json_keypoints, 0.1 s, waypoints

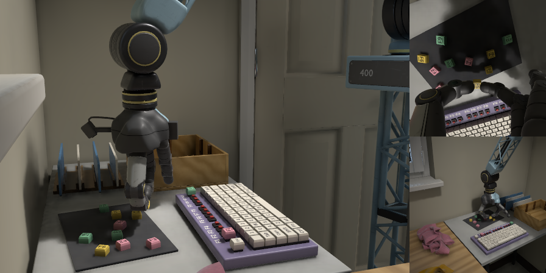R 745 -94 47, -4 -6 -100, -58 -81 7, 10, tips 0 -19 158, 30 112 167, 0 14 160, -30 115 165. Base. Camera 1053 587 306, -53 -82 -18, -84 54 0
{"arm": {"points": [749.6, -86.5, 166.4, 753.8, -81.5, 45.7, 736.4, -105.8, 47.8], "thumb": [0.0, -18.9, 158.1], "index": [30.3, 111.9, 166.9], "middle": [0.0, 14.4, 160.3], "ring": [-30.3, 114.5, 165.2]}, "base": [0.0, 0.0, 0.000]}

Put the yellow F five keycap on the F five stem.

{"arm": {"points": [749.7, -86.4, 169.3, 751.0, -85.5, 48.9, 739.4, -101.7, 50.3], "thumb": [0.0, -13.0, 155.1], "index": [30.3, 125.9, 154.9], "middle": [0.0, 5.9, 155.1], "ring": [-30.3, 126.5, 155.2]}, "base": [0.3, 0.0, 0.000]}
